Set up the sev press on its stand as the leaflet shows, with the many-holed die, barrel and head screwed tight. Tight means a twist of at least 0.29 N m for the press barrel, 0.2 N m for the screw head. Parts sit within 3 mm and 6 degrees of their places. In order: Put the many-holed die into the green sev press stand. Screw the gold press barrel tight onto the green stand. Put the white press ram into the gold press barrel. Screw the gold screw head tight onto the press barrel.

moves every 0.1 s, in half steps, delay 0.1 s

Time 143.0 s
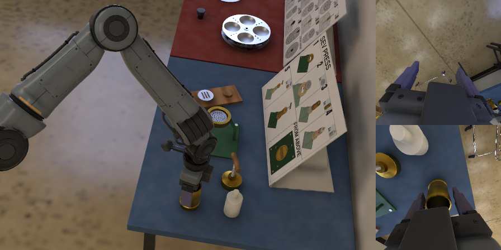C547 R525810474500600500467500406070e471690492 L317745479500600500582500558094e283661409

hold
R500500500500500500460
R500500500500500500490
R501488503500498500490
R502466508500496500490
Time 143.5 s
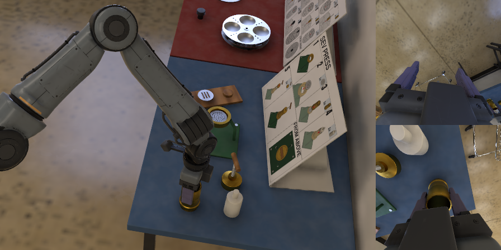C547 R525810474500600500467500406053e471690492 L317745479500600500582500558094e283661409

R511444527500486500500
R521432556500470500500
R525432579500458500500
R529438588500452500500
R528446592500448500500
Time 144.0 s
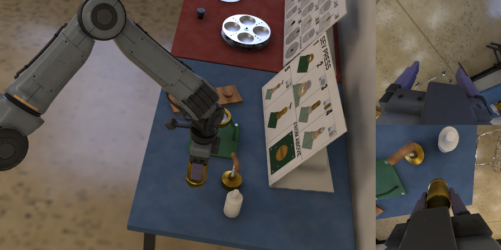C547 R528797485500600499487499401053e465684494 L317745479500600500582500558094e283661409

R531450592501448498500
R530450596503450499500
R532454597502450501500
R532458597500450500500
R531462599500450500500
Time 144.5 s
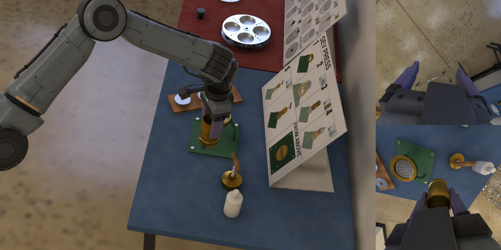C547 R537782513499600499540500408053e465685495 L317745479500600500582500558094e283661409

R530466593501454498500
R528474585503464499500
R523486567503476499500
R515500546
R509506527
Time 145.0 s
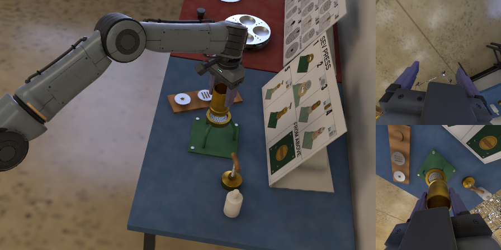C547 R544776535500600500568500427053e475695492 L317745479500600500582500558094e283661409

R502504511500500500500
R502498501
hold
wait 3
R502496501
R503496502
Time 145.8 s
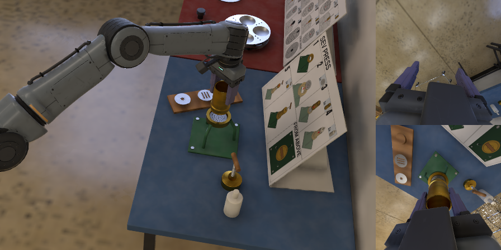C547 R544777537500600500568500427053e477698492 L317745479500600500582500558094e283661409

hold
hold
hold
R502512501
R502524501
R501528498
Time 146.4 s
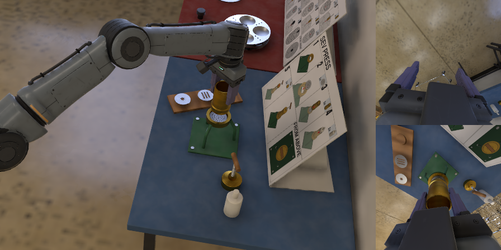C547 R545778538500600500568500427053e478699492 L317745479500600500582500558094e283661409

R502522501
R502516501
R500510500
hold
R503504502500508500500
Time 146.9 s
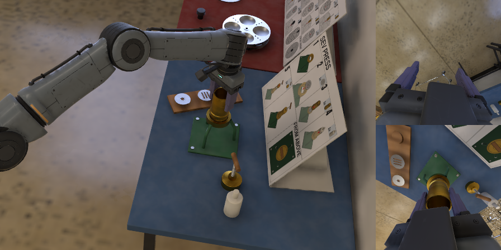C547 R544784538500600500568500427053e478702493 L316745479500600500582500558094e283661409

R503504502500546500500
R503504502500586500500
R503504502500604500500
R502504501500608500500
R502504501500608500500
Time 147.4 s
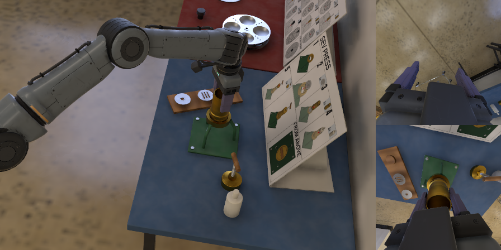C547 R545784537500600500522500402053e477698492 L316745479500600500582500558094e283661409

R502504501498608499500
R503504502498608499500
R503504502500608500500
R502504504500608500500
R502504504500608500500
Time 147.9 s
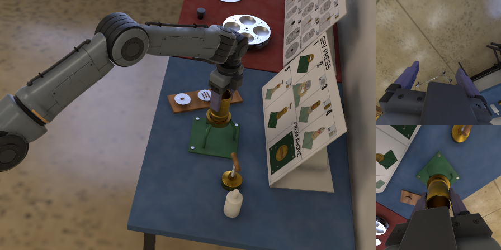C547 R545784537500600500429500430053e477694489 L316745479500600500582500558094e283661409

R502504504500610500500
R502504504500608500500
R502504504500608500500
R502504504500608500500
R502504504500608500500
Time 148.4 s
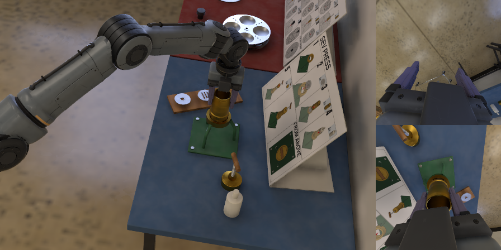C547 R544784537500600500403500523053e479694487 L317745479500600500582500558094e283661409

R502504504500608500500
R502504504500608500500
R504504505500608500500
R504504505500608500500
R504504505500608500500
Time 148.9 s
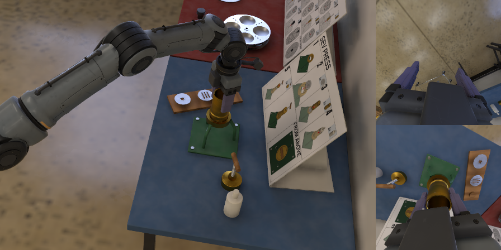C547 R544785537500600500468500595053e482698486 L316745479500600500582500558094e283661409

R504504505498608499500
R505504503498608499500
R505504503498608499500
R503504502498608499500
R503504502498608499500
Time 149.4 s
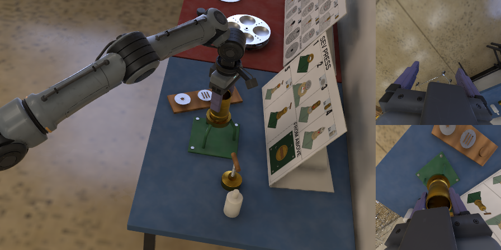C547 R544785537500600500555500583053e484705487 L316745479500600500582500558094e283661409

R503504502500608500500
R503504502500608500500e498526513
R503504502500608500500e497512508
R503504502500608500500e498504503
R503504502500608500500e499502502
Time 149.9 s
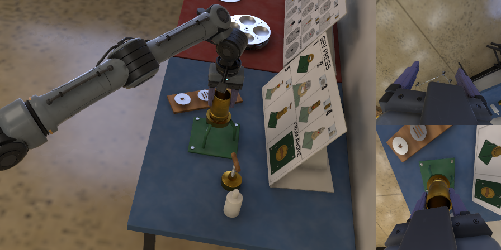C547 R544785537500600500599500487053e483712491 L316745479500600500582500558094e283661409

R503504502500606500500e499502502
R503504502500600500500e497504505
R503504502500564500500
hold
hold
